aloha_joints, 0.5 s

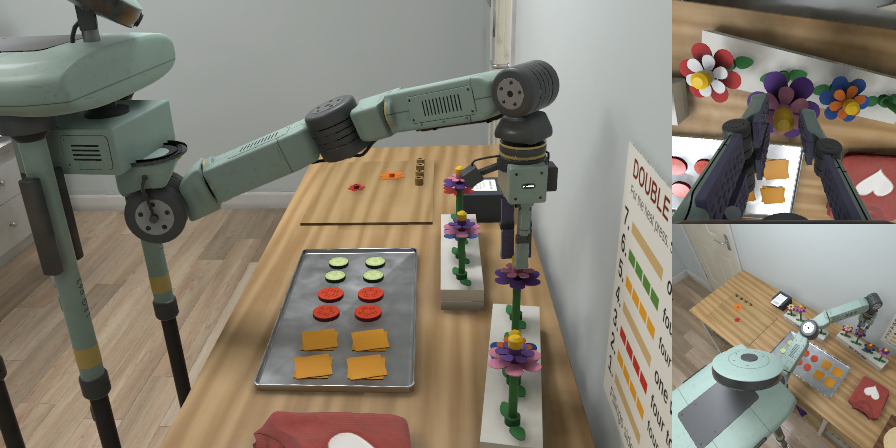R joints -18 110 88 48 76 105 134, 867 -86 1017, 0 0 -100, 23 -97 0, 25. Torso joints 615. Base. Camera 867 -1030 1479, -26 88 -40, 96 25 -7
[-0.317, 1.927, 1.530, 0.846, 1.324, 1.833, 2.341, 0.21, 0.615, 0.000, 0.000, 0.000]

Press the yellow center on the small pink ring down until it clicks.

[-0.307, 1.944, 1.527, 0.813, 1.322, 1.854, 2.360, 0.21, 0.615, 0.000, 0.000, 0.000]
